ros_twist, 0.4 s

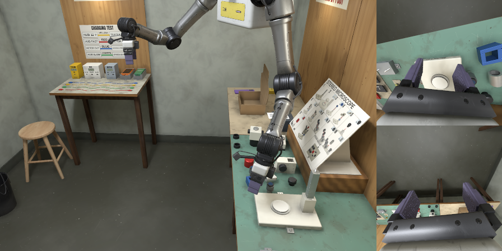R 541 -253 1204, 1 0 -100, -39 -92 -1, 94. L 296 550 877, 26 4 -97, -77 -60 -23, 66. Base. Camera 836 1172 1587, -34 -80 -49, -91 41 -3

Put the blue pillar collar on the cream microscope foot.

right_twist: {linear: {x: 0.000, y: 0.000, z: 0.000}, angular: {x: 0.00, y: 0.00, z: 0.00}}
right_gripper: {position: 0.094}
left_twist: {linear: {x: 0.023, y: -0.093, z: -0.022}, angular: {x: 0.24, y: 0.32, z: -1.75}}
left_gripper: {position: 0.066}
cmd_vel: {linear: {x: 0.000, y: 0.000}, angular: {z: 0.000}}
